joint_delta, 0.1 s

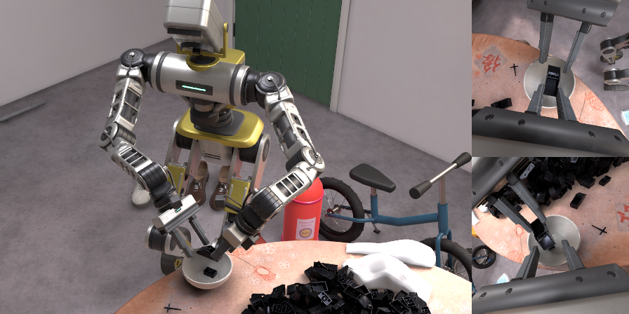R joints 70 -11 -54 52 -116 65 -14, 566 186 93, 22 64 -73, 90 -43 -10, 45. L joints 70 37 -44 58 -92 97 -87, 575 251 104, 6 -53 -85, -97 18 -18, 24. Torso joints 260. Camera 1634 645 1210, -77 -26 -58, -33 95 1

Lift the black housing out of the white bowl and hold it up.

R504485500470503489485500 L399589582697498423612476
